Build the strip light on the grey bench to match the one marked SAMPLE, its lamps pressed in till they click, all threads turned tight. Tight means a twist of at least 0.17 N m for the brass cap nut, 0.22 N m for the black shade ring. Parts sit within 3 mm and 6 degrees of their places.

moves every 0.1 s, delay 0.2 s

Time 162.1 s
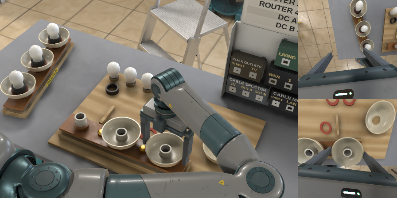C544 R509741443500600500582500443128e552683370 L350680547500600500591500458128e289616487

R504465500500502500500
R514471503
R529484508500502500500
R547497514500502500500e500499494
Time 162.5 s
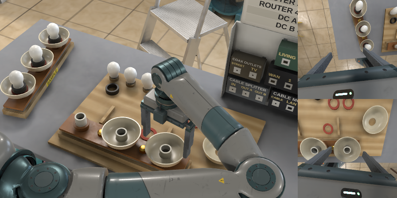C544 R509731443500600500581500442128e552681371 L350680547500600500591500458128e289616487

R562509518500502500500e500503494
R571518521500502500500e500505497
R573525521500502499500
R571530521501502499500
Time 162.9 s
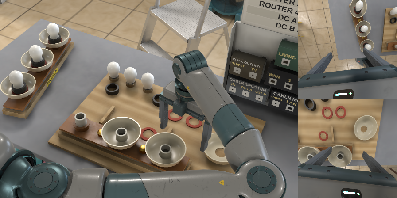C544 R525730448499600500580501440128e552680369 L350680547500600500591500458128e289616487

R563531518501502498500
R550529514
R534523509
R520515505
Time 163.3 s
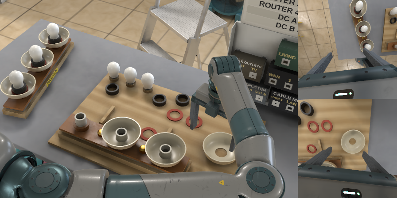C544 R547740455498600500579501438128e552683370 L350680547500600500591500458128e289617487

R510508502501501499500
hold
hold
hold
